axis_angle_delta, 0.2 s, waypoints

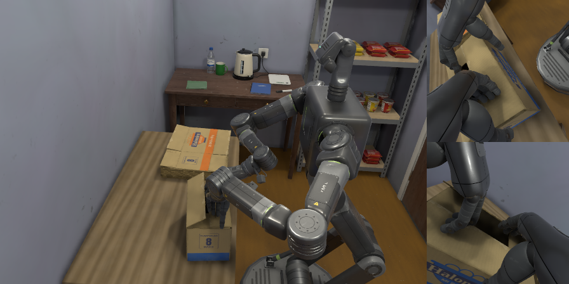R 373 122 193, 26 3 -96, 96 8 27, 96, tips 15 -12 123, 21 106 124, 5 103 125, -13 106 121, -28 104 102. L 365 250 191, -1 20 -98, -9 98 20, 60, tips 15 -9 124, 20 -85 125, 4 -84 125, -12 -85 122, -27 -86 109. Base. Camera 344 1174 1042, 5 -86 -51, -100 -8 3

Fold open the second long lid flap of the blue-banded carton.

right position: 2.2 0.2 1.4; rotation: -0.07 1.00 -0.02 0.3; gripper: 9.6; thumb: 0.0 0.0 0.1; index: 0.0 0.1 0.0; middle: 0.0 0.5 -0.1; ring: 0.0 0.0 0.0; little: 0.0 0.0 0.0
left position: -0.2 0.1 -0.4; rotation: 0.85 0.44 -0.29 0.9; gripper: 6.3; thumb: 0.0 0.0 0.0; index: 0.1 -0.5 0.0; middle: 0.0 0.0 0.0; ring: 0.0 0.0 0.0
base: 0.0 0.0 0.0
